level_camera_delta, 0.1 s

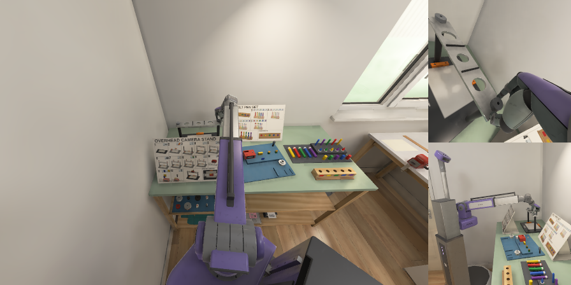R 34 620 897, 0 100 0, -48 0 88, 13, tips 14 24 122, 16 69 123, 7 34 81, -8 30 75, -17 32 65. Base. Head -49 44. Camera 1667, 0 69 72, 100 0 0

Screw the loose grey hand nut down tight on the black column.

R500500500500500500495t486504500i513496500m500500500r500500500l500500500 B500500500
